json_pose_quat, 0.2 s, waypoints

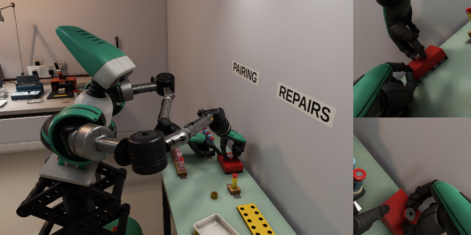R 623 -95 851, 0 -2 -100, 90 44 -1, 30, tips 15 24 124, 24 69 126, 7 69 126, -10 40 62, -22 39 57. L 533 -43 815, 41 -3 -91, -91 3 -41, 0, tips 33 -78 95, 29 -110 122, 5 -40 64, -10 -38 59, -22 -38 54. Base. Camera 368 -998 1402, 5 92 -39, 100 -5 -1
{"right": {"position": [0.623, -0.095, 0.851], "rotation": [0.003, 0.530, 0.848, -0.009], "gripper": 0.030, "thumb": [0.015, 0.024, 0.124], "index": [0.024, 0.069, 0.126], "middle": [0.007, 0.069, 0.126], "ring": [-0.010, 0.040, 0.062], "little": [-0.022, 0.039, 0.057]}, "left": {"position": [0.533, -0.043, 0.815], "rotation": [0.139, -0.678, 0.705, -0.155], "gripper": 0.000, "thumb": [0.033, -0.078, 0.095], "index": [0.029, -0.110, 0.122], "middle": [0.005, -0.040, 0.064], "ring": [-0.010, -0.038, 0.059], "little": [-0.022, -0.038, 0.054]}, "base": [0.000, 0.000, 0.000]}

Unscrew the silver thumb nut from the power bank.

{"right": {"position": [0.626, -0.096, 0.851], "rotation": [0.008, 0.824, 0.567, -0.010], "gripper": 0.029, "thumb": [0.014, 0.024, 0.124], "middle": [0.006, 0.069, 0.126], "ring": [-0.010, 0.040, 0.065], "little": [-0.021, 0.039, 0.059]}, "left": {"position": [0.533, -0.041, 0.808], "rotation": [0.135, -0.679, 0.707, -0.145], "index": [0.029, -0.103, 0.125], "middle": [0.005, -0.041, 0.064], "ring": [-0.010, -0.037, 0.059]}}
